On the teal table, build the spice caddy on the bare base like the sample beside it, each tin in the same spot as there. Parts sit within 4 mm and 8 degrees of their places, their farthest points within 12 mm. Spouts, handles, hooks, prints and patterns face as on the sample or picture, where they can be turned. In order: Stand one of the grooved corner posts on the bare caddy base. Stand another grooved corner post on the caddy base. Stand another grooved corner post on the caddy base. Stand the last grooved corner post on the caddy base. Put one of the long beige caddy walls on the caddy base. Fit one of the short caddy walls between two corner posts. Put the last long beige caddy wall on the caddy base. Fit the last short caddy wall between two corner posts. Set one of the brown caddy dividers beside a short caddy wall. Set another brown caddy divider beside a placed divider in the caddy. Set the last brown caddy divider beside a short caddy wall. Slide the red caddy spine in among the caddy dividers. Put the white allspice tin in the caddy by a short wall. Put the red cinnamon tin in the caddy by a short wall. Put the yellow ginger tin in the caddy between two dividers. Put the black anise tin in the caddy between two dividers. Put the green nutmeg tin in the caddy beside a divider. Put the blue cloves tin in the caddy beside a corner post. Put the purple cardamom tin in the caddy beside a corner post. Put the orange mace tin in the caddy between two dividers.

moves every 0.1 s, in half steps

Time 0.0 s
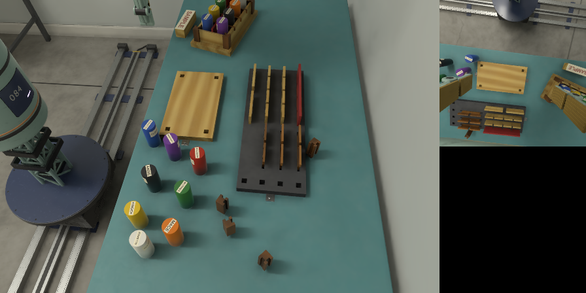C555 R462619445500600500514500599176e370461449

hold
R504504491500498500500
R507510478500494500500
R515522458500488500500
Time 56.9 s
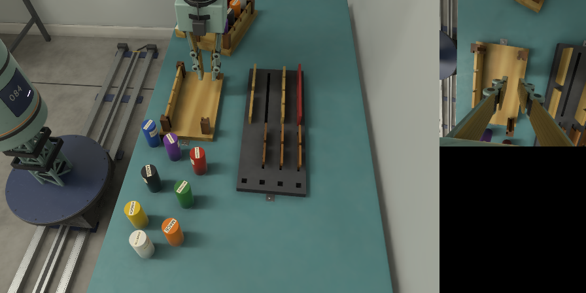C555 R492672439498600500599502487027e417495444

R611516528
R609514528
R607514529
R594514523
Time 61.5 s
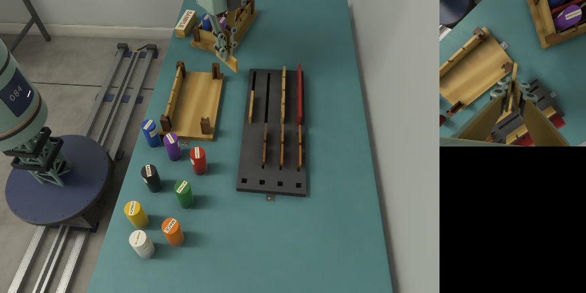C555 R502666453501600500579500561006e419497453

R461492509500462502500
R461494507500462502500
R461494509500462502500
R461492509500462502500
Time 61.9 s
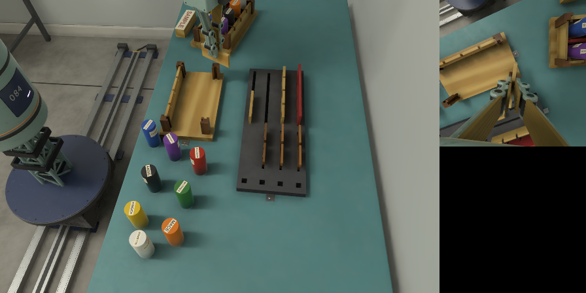C555 R494664455501600500558499581006e414492454

R461494509499462502500
R463494507499462502500
R463496507500464502500
R461500507500464502500
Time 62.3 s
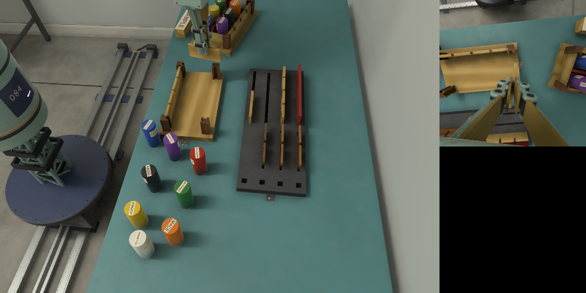C555 R486663456501600500533500594006e409488455

R467508508500468502500
R473518506500474502500
R484526504500484502500
R494524501
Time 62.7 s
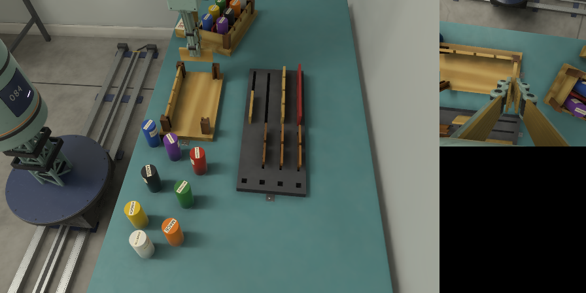C555 R480666458501600500514500599006e409487455

R502514500
hold
hold
hold
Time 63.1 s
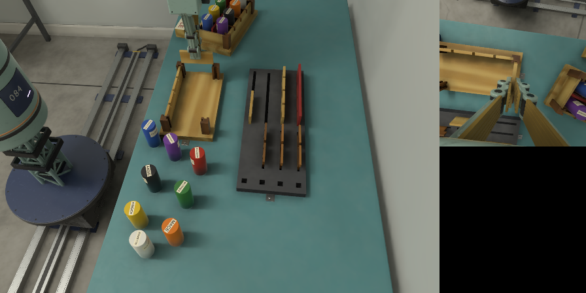C555 R480668457500600500514500599006e410488455

R498502500
R500504500
R500508500
R500510500
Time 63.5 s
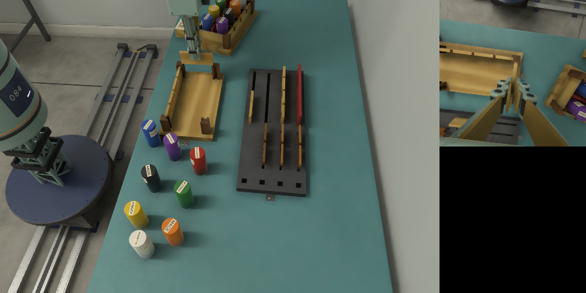C555 R480669457500600500514500599006e411489455

R500512500
R500510500
hold
hold
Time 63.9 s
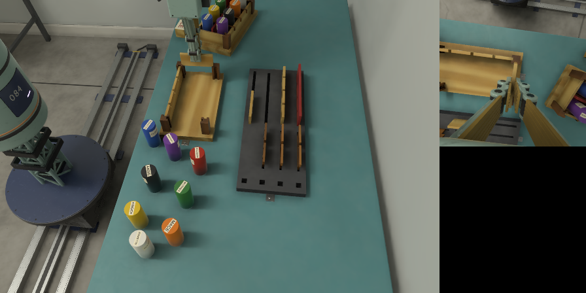C555 R480671457500600500514500599006e412490455

R500516500
R500530500
R500544502
R498546500
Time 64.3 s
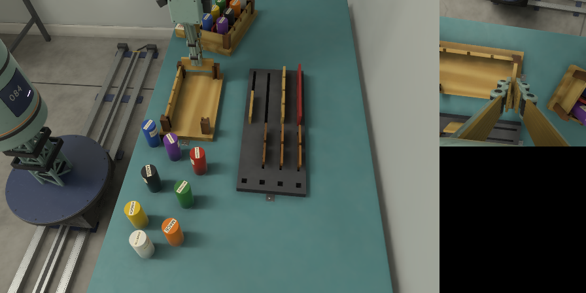C555 R480676457500600500514500599006e415492455

R496546501
R496538501
R498530500
R498524500
